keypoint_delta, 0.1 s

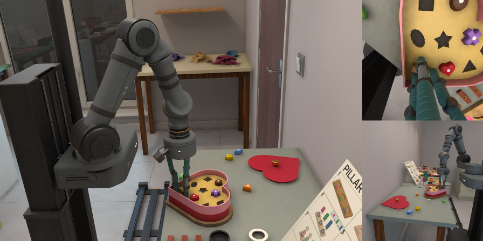R -31 637 956, 0 100 0, 100 0 -5, 26. Base. Camera 696, -2 38 92, 100 6 0

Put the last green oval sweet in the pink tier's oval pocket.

R500494500493499500507499500 B500500500
